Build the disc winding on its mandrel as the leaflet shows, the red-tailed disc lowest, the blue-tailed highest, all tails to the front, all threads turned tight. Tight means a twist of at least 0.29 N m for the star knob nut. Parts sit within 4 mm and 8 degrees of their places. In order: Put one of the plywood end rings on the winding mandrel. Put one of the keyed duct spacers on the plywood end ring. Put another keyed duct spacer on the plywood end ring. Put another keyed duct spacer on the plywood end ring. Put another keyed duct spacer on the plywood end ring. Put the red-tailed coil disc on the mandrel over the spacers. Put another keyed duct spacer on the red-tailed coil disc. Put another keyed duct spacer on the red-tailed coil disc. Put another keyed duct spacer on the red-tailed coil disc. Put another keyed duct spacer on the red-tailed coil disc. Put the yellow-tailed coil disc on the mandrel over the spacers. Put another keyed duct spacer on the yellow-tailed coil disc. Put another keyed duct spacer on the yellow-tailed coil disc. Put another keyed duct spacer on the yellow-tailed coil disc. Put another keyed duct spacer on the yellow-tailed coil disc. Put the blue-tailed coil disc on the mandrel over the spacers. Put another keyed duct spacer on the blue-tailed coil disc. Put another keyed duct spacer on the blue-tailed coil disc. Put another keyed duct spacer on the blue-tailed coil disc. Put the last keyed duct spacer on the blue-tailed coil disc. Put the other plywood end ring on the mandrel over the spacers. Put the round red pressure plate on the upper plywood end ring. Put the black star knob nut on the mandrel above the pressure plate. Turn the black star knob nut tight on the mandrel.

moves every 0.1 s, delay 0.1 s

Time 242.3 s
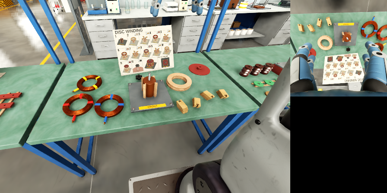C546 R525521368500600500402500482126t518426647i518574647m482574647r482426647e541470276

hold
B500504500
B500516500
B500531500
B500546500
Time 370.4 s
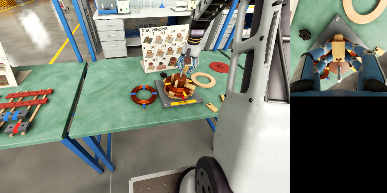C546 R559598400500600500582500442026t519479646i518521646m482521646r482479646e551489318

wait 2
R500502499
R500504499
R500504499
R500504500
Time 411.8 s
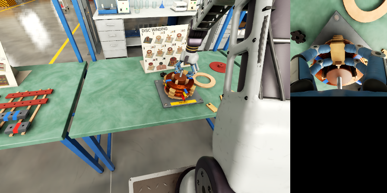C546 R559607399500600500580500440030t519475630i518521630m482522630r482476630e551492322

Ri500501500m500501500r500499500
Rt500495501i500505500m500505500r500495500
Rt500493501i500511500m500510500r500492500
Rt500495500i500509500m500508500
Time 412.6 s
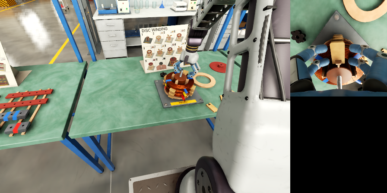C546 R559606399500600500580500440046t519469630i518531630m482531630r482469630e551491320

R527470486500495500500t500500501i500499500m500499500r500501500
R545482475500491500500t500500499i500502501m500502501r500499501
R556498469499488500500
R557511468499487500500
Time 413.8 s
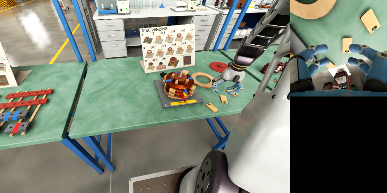C546 R612619370499600500598501481045t519469631i518531631m482531631r482469631e579492312

R509513495500497499500
R503504498
hold
hold
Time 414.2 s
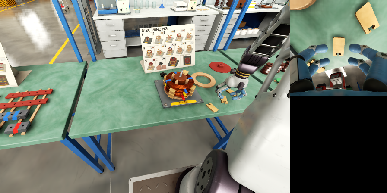C546 R616624368500600500599500485045t519469631i518531631m482531631r482469631e581493313

R501510502500503500500
R501519503500506500500
R500522503500505500500
R500516501
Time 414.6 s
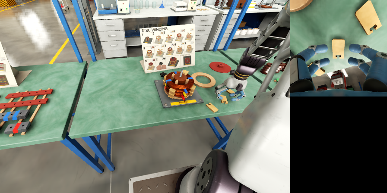C546 R616629369500600500598500480045t519469631i518531631m482531631r482469631e583497316

R500510500
hold
hold
Rt500503500i500498500m500498500r500502500
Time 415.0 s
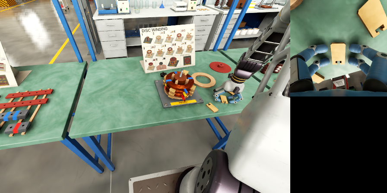C546 R616632369500600500598500479045t519469631i518530631m482531631r482470630e584498317

Rt500507500i500495500m500495500r500505500
Rt500510500i500491500m500491500r500509500
Rt500510500i500489500m500489500r500511500
R500501500500501500500t500500499i500497499m500497499r500503499
Rt500502497i500492496m500492496r500507496
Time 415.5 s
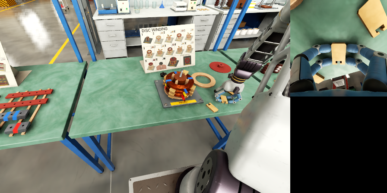C546 R616632369500600500598500479029t519479631i518523631m482523631r482478631e584498317

R500501500500500500500t500507495i500486492m500487492r500513492
Rr500514493
Ri500488495m500488495
Rm500489496r500513495
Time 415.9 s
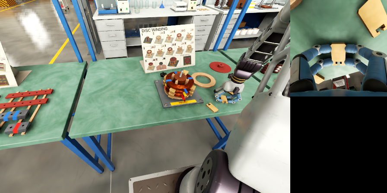C546 R616632369500600500598500478027t519478629i518521629m482521628r482478629e584498317

hold
hold
R498489501500499500500r500512495
R493477503500497500500
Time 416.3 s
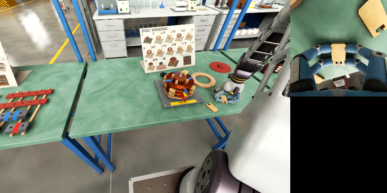C546 R616632369500600500598500478027t519479629i518521629m482521629r482479629e583497317

R481465507500493500500
R469460511500488500500
R458457514500483500500
R453457516500480500500
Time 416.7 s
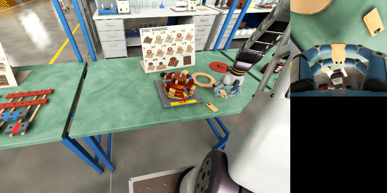C546 R607617372500600500600500491027t519479629i518521629m482521629r482479629e573489311

R451458517500479501500
R451458517500479501500
R450459517500478501500
R450459517500477500500
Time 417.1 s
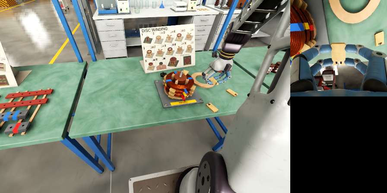C546 R587600379500600500598500521027t519479629i518521629m482521629r482479629e561482305

R449461518499477500500
R447465519499477501500
R443478520500478501500
R440492520500479501500
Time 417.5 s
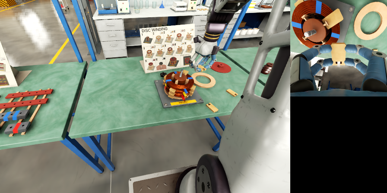C546 R565585386500600500586500552027t519479629i518521629m482521629r482479629e551480304

R438504521500479501500
R442511520500480501500
R456524515500483500500
R473536509500487500500
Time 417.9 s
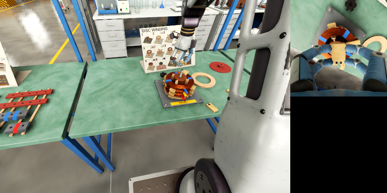C546 R541587394500600500567500574027t519479629i518521629m482521629r482479629e542484311

R488537504500491501500
R495529501501494501500
R499517500
R499507500500499500500
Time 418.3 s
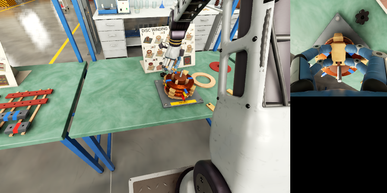C546 R536600396500600500558500582027t519479629i518521629m482521629r482479629e541488316

hold
R500499500
hold
hold
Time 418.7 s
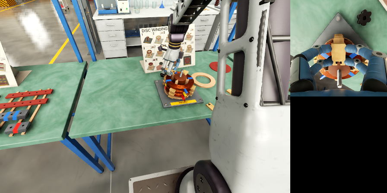C546 R536601396500600500557500582027t519479629i518521629m482521629r482479629e541488317

R501502500
R501503500
R501504500
R501504500
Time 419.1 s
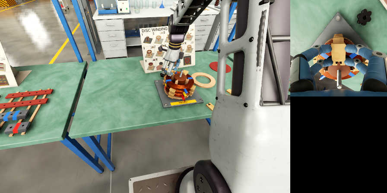C546 R536602396500600500558500582027t519479629i518521629m482521629r482479629e541488317

R500506500500499500500
R500507500
R500509500
R500511500
